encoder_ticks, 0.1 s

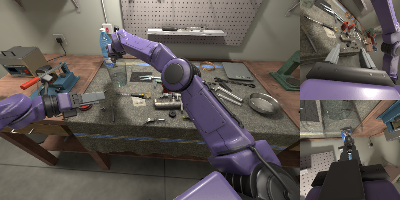R joints 111 6 38 32 122 42 10, 839 -179 1106, 77 8 -63, -2 100 10, 14. L joints 137 34 41 109 46 -32 129, 506 -24 1124, 16 -92 -34, -64 -36 68, 59. Torso joints 740. Camera 122 -38 1458, 62 -33 -72, -47 -88 0
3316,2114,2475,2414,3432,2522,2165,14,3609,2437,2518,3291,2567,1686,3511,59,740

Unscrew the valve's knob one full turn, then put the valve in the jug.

3275,2114,2484,2404,3433,2507,2161,0,3610,2438,2518,3293,2567,1686,3511,60,740
